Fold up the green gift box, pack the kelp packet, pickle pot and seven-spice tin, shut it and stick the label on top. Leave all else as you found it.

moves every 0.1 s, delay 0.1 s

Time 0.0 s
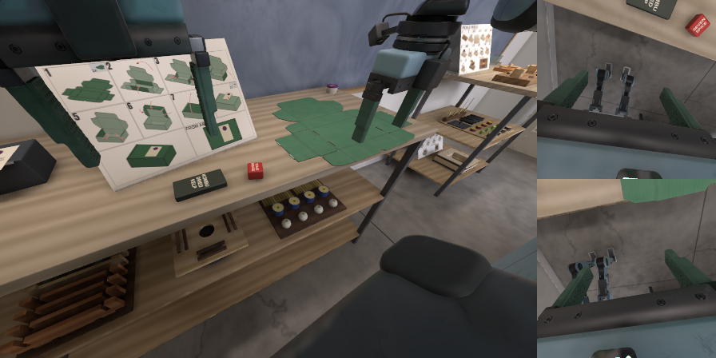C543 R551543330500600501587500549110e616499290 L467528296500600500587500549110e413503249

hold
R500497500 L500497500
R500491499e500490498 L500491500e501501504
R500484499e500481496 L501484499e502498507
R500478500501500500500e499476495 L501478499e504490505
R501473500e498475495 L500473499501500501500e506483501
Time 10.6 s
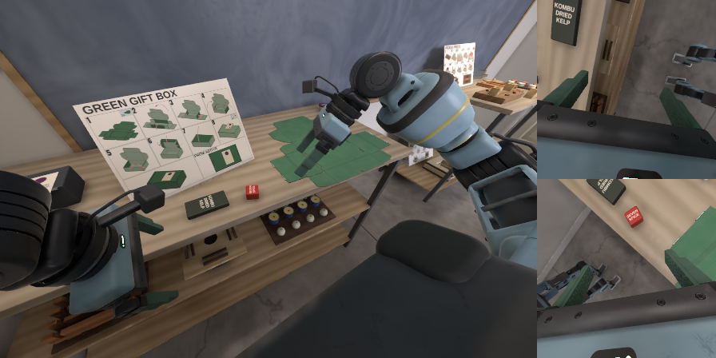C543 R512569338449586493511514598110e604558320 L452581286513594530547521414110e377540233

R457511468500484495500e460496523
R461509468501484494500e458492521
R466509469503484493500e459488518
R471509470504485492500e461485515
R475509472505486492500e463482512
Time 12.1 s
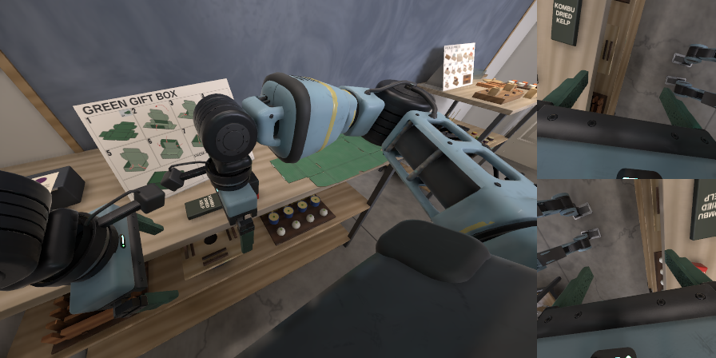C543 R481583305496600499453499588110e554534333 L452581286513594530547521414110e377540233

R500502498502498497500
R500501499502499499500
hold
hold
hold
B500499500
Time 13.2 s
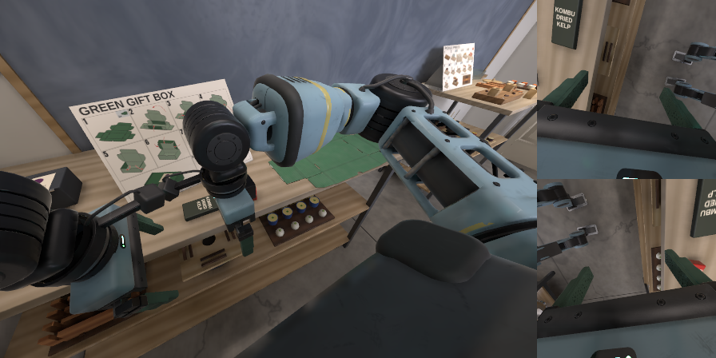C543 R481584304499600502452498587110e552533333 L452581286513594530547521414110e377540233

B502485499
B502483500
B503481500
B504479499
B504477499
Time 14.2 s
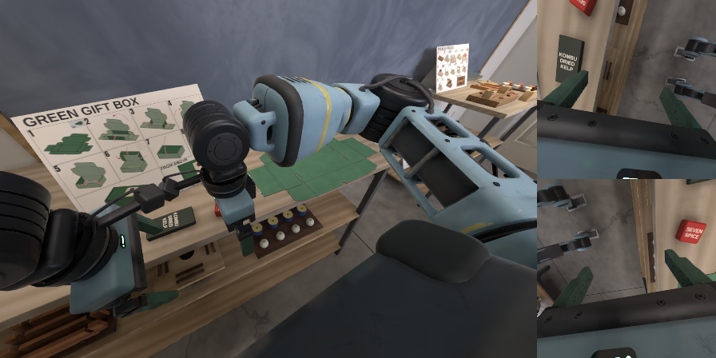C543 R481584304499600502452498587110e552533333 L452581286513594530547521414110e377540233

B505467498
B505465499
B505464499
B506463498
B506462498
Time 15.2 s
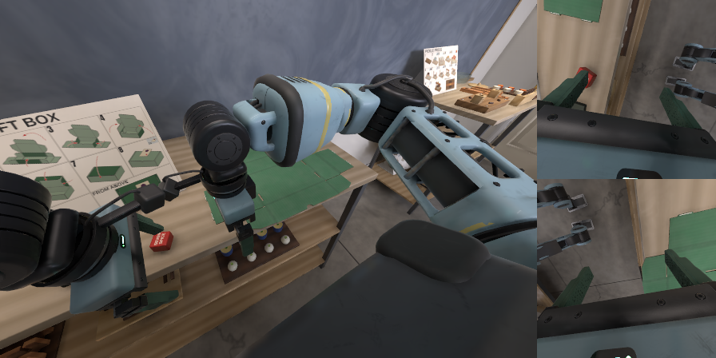C543 R481584304499600502452498587110e552533333 L452581286513594530547521414110e377540233

B506460499
B506461499
B506461498
B506461498
B506462499
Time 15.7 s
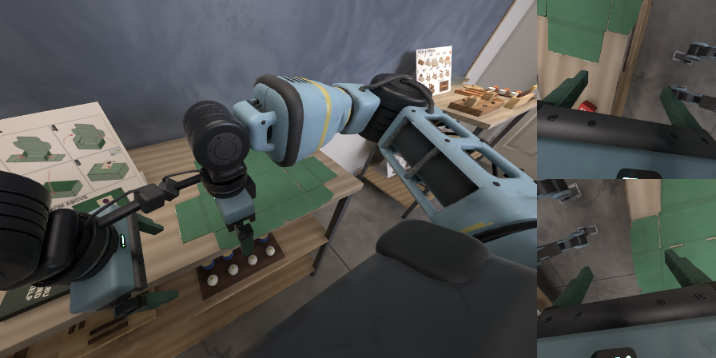C543 R481584304499600502452498587110e552533333 L452581286513594530547521414110e377540233

B506463499
B505464498
B505464498
R500500499 B505465499
B505467499
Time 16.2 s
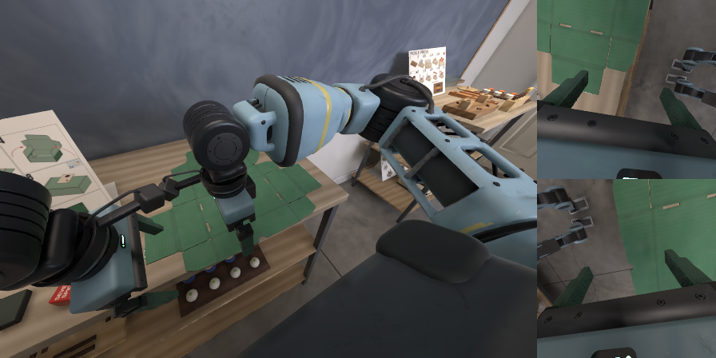C543 R481584304499600502452498587110e552533333 L452581286513594530547521414110e377540233

B505469499
B505470499
B504472499
B504474499
B504476499
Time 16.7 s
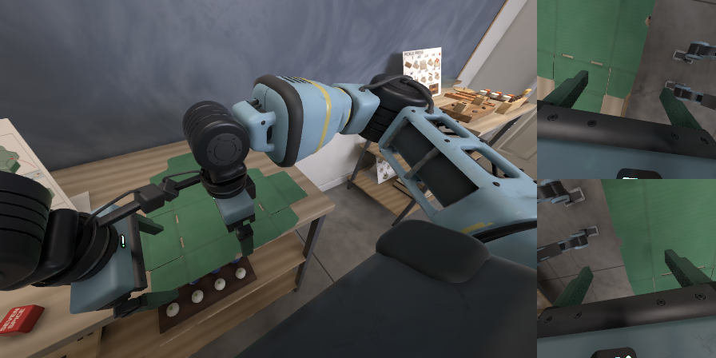C543 R480584304499600502452498587110e552533333 L452581286513594530547521414110e377540232

B503477499
B503479499
B503482499
B502484499
B502486499
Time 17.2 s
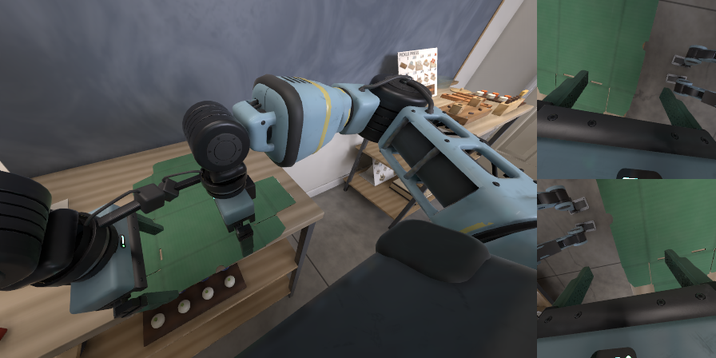C543 R480584304499600502452498587110e552533333 L452581286513594530547521414110e377540232

B502489500
B501491500
B501493500
B501496500
hold
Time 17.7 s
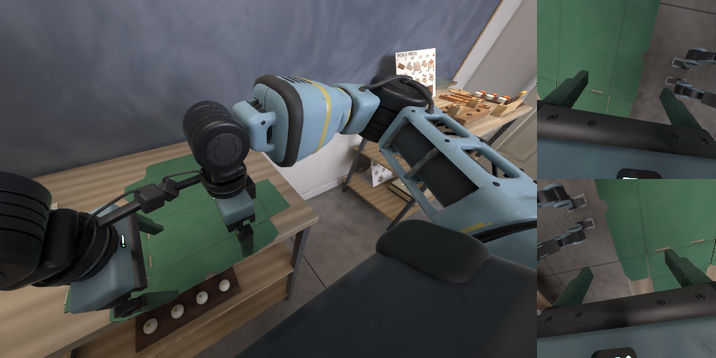C543 R480584304499600502452498587110e552533333 L452581286513594530547521414110e377540233

hold
hold
hold
hold
hold
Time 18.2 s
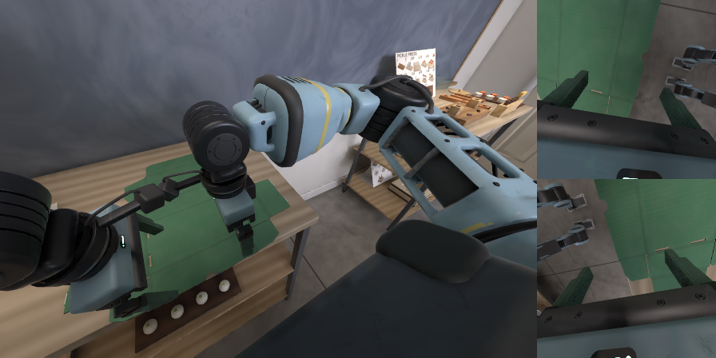C543 R481584304499600502452498587110e552533333 L452581286513594530547521414110e377540233

hold
R500517503500500500479 L504511501501500500460
R500535505 L508523503501500501460
R500542506 L509528504501500501460
R500540505 L509526504501500501460
R500533502 L509526502501500501469
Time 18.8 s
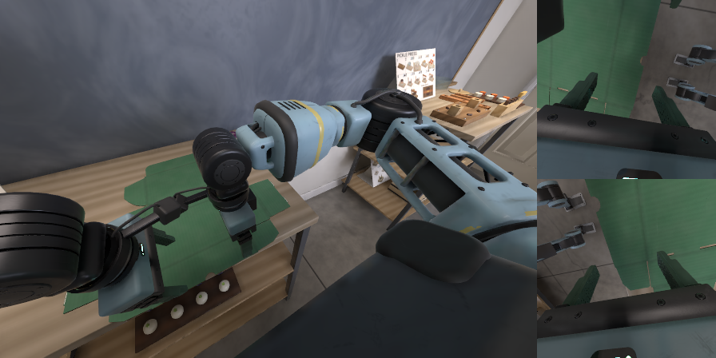C543 R480598306499600502452498588089e552542334 L455591287512594532547523415070e379546236

R500525500e499510500 L508526503502500501500
R499519500 L509527503
R500514500 L508525503501500500500
R500510499 L505515502
L501505501
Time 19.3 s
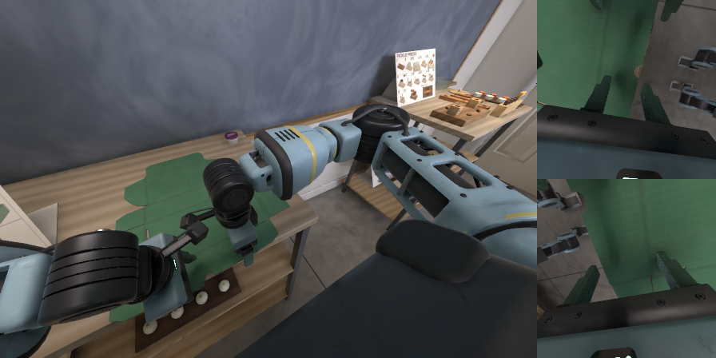C542 R480608307498600504452496587089e552546334 L460605289511593534547525415046e382554240

hold
hold
hold
hold
L499500502
L498500502
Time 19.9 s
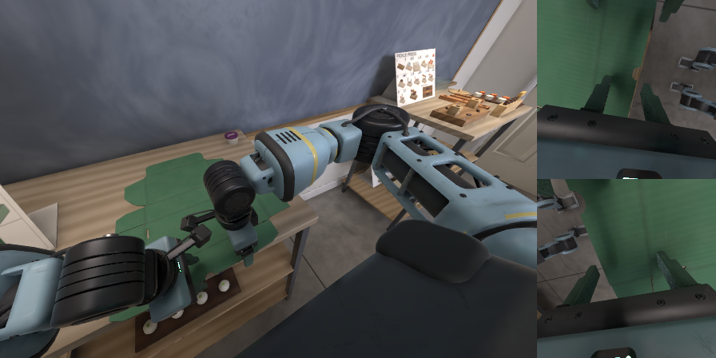C542 R480608307497600505452494588088e552546334 L460605289511593534547525415046e382554240

hold
hold
hold
R501508499497500498470
hold
R501508499
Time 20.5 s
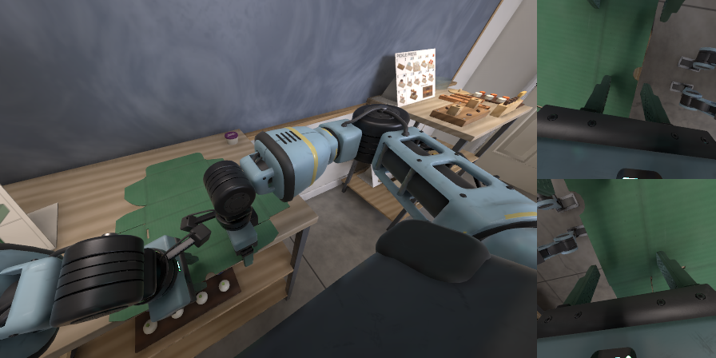C543 R480608307497600505452494588077e552546334 L459605289511593534547525415046e382554240

hold
hold
hold
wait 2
R501509499496500498504
hold
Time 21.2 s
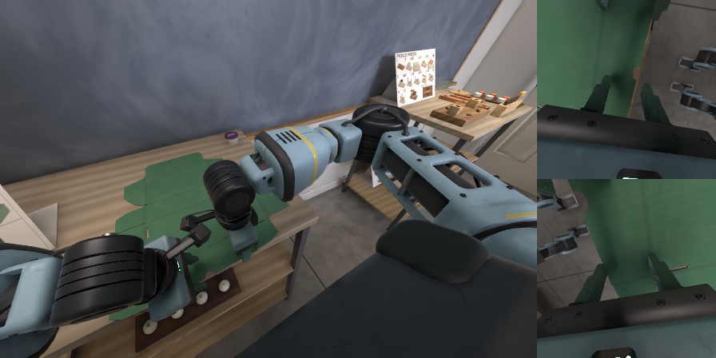C542 R480608307497600505452494588064e552546334 L459605289511593534547526415046e382554240

hold
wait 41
R501508499494500496500 L499501501500500500494
R501506499489500494500 L499500502
R501504499485500491500 L499500503
R501503500483500490500 L499500504
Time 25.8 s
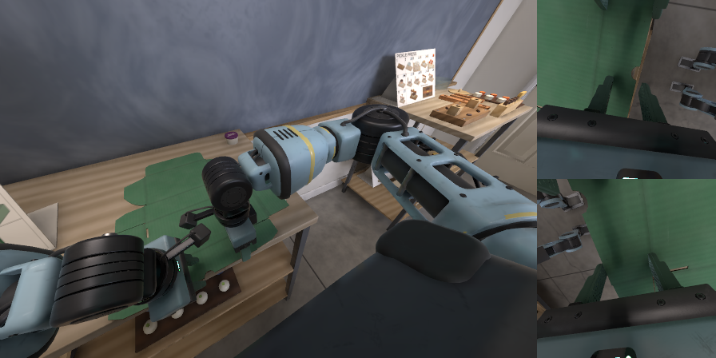C542 R480607307502600497452504588064e551546334 L459605289511593534547526415040e382554240

R501503500481500489500 L497501505
R501502500481500489500 L496501506
R501502500481500489500 L495500508
R501502500481500489500 L495499509
R500502501481500489500e484511497 L495498509e501494501
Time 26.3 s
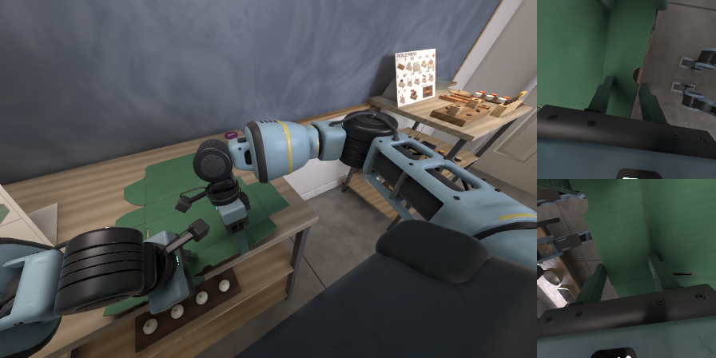C543 R480603307518593467455537581063e545550333 L458605292511593534547525415040e382554239

R500502501480500488500 L495497509
R500502501481500488500 L495495509
R500502501482501489500e481513494 L495494510
R500502502482501489500e479506494 L495493510
R500502502482501489504 L495493510
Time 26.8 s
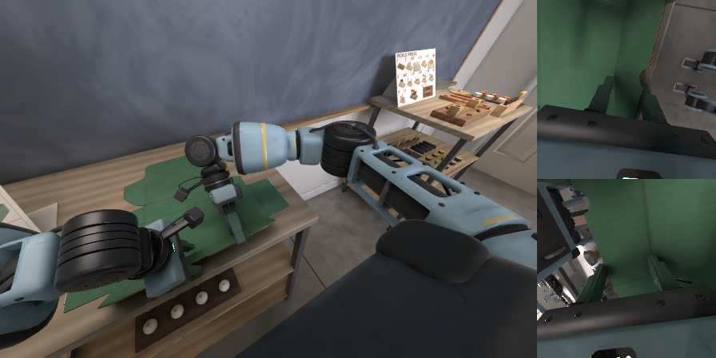C543 R479600309534570438465571561061e535553331 L455601298511593534547526415040e382551240

R500503502486500491510 L495494508500500500478
R501505500492500495507 L497495506
R501507500 L497496505500500501460
L497498506
L498499506501499500500
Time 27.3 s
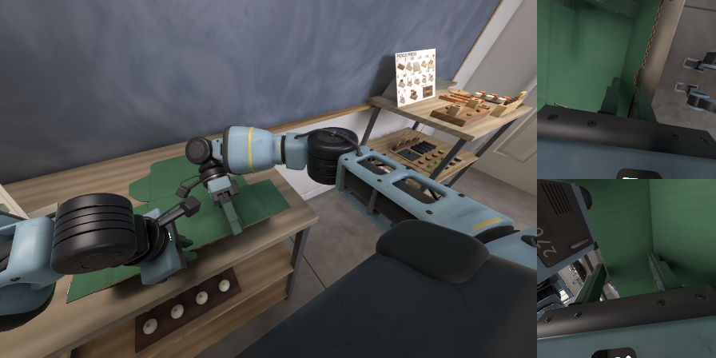C543 R478598311538560429471580552065e530555329 L453599300510594534546526415008e382549240

hold
hold
hold
R501495500504500502500e506489503 L500501501499499499500
R499482504508500506500
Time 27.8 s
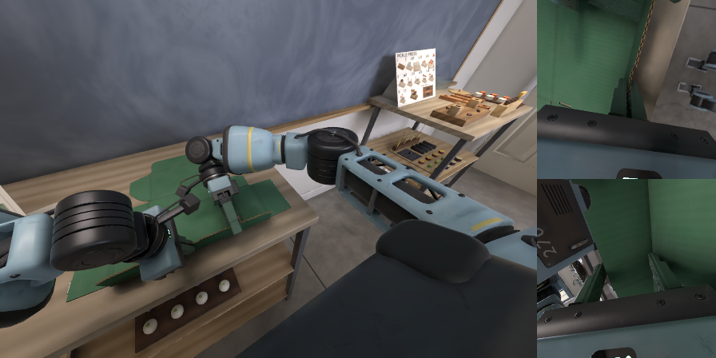C543 R478598311537562431470578554068e531554330 L453599301510593535546527415003e382549240

R498472508511501509500
R498472508512501510460
R499472508513501511460
R502473508513502511460
R509477508513502511460e531476504
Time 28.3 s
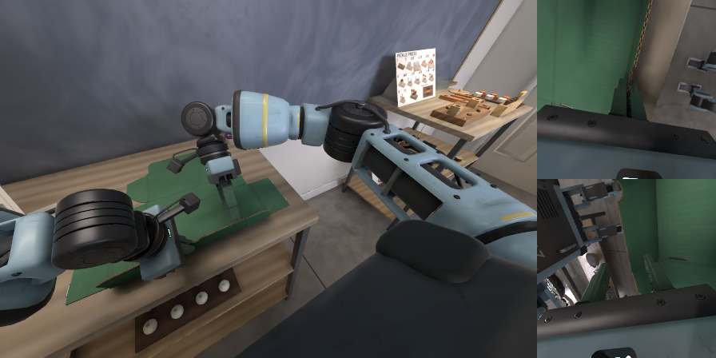C543 R478583315522582447458557571038e542541333 L453599301509593535546527415003e382549240

R516483507513501511462 L501502499499499498500
R522492506513501511500 L500501501495499496500
R525502505512501511500 L499501502491500494500
R525506505512501511500 L498501503489500493500
R524511505513502511500 L498501503490499493500
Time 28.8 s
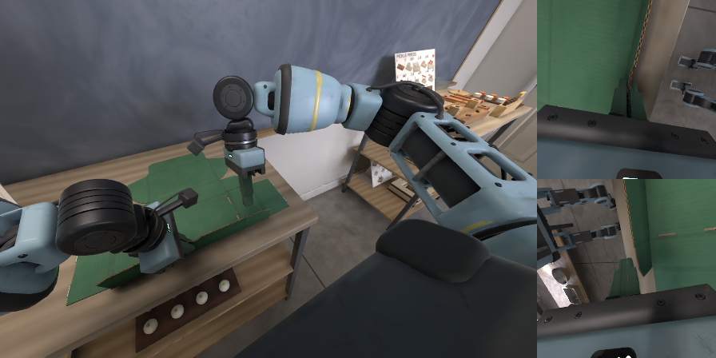C543 R489581318502595469451527583000e564536334 L452599302515596525547515413003e382550241

R519517506513502511500 L498501503490499493500
R514524506511501510500 L498501503490499494500
R507534507507500506500e519512497 L499502502494499496500
R500540509502501502500
R493527517497506499500 L500502500499500499500
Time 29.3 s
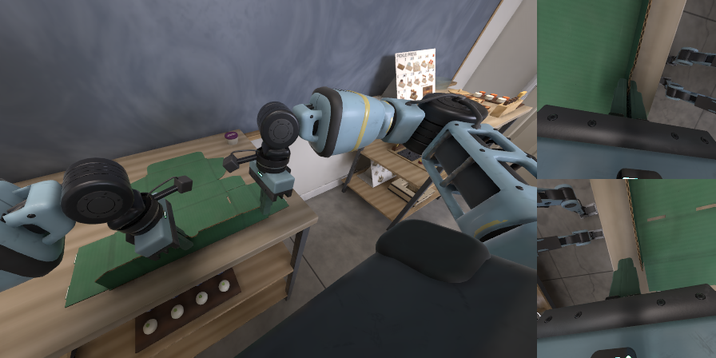C543 R495597322488598485452507587000e579542332 L452598303522597513548501412003e384551242

R487509524493511498500
R480501523492513499500
R474501518492514499500
R471501511492514499500
R469500503492514499500e473500503
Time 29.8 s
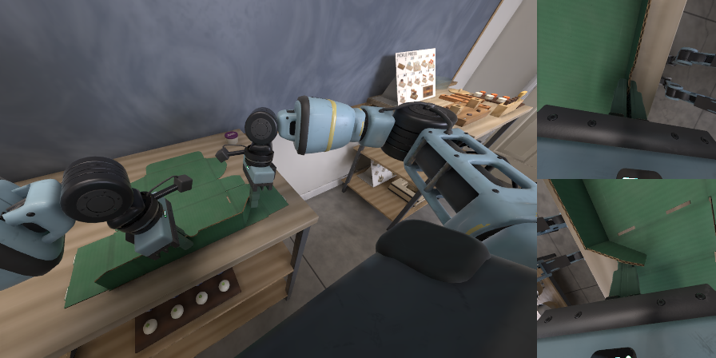C543 R482598332485595473475523594000e568545334 L452598303522597513548501412003e384551242

R471500495492514499500
R474500489492513499500
R480500484492513499500
R484500481492514499500
R489500482492514499500
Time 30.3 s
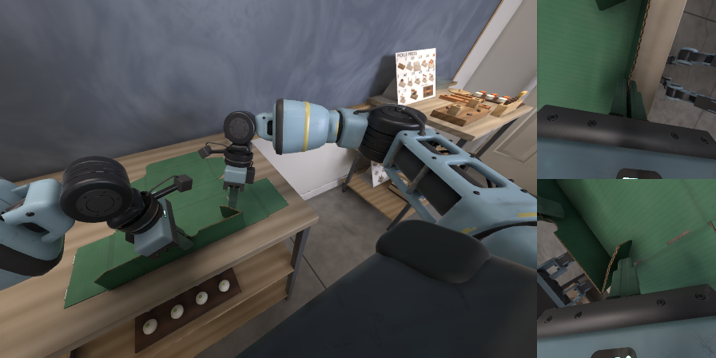C543 R472597325480591464498536593000e559546334 L452598303522597513548501412003e384550242

R494500485492513499500
R497500491492513499500
R499500496493513499500e506501500
R500501499495508500500
hold
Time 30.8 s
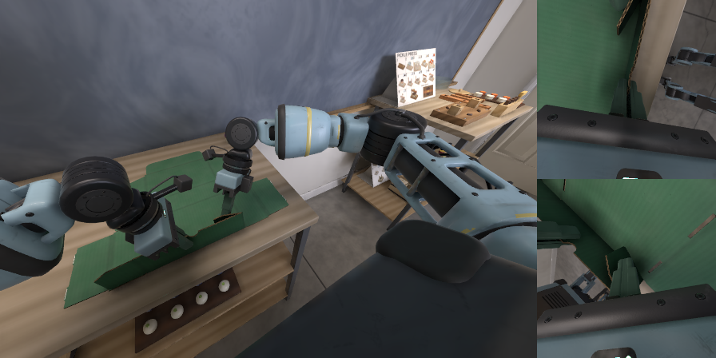C543 R470597321472586458519548586000e561548334 L452598303522597513548501412003e384551242

hold
R500500500
R500498503500500499500
R500488514498503499500
R501477527496506500500
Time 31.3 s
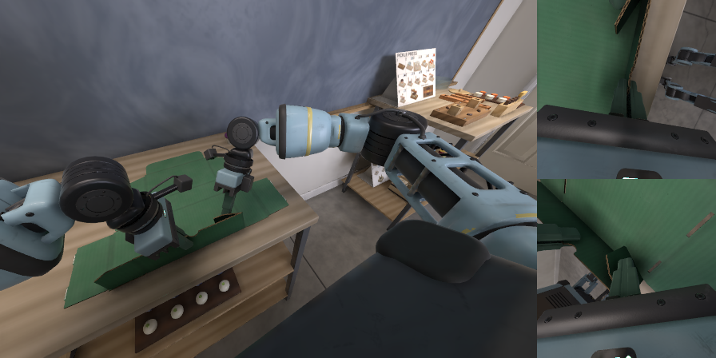C543 R470595324472586457520549585000e561547334 L452598303522597513548501412003e384551242

R503477532494510499500
R505483530492514498500
R507490530491516498500
R509494531491516499500e507499500
R511496531491516499500
